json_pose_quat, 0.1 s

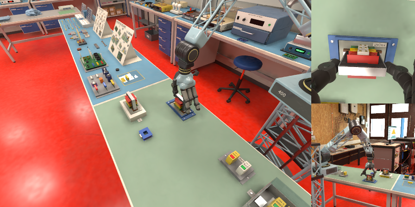R 551 -280 79, 1 1 -100, -29 96 1, 82, tips 0 -55 175, 30 105 172, 0 50 178, -30 95 176. Base. Camera 826 326 653, -15 -72 -68, -97 23 -3
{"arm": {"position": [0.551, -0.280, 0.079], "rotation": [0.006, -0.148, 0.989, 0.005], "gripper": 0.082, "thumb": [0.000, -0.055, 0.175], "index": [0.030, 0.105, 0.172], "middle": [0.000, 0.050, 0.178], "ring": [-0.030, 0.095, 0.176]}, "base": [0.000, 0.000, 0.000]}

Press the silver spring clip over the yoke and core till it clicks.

{"arm": {"position": [0.551, -0.279, 0.078], "rotation": [0.006, -0.148, 0.989, 0.003], "gripper": 0.081, "thumb": [0.000, -0.055, 0.176], "index": [0.030, 0.106, 0.172], "middle": [0.000, 0.049, 0.179]}}
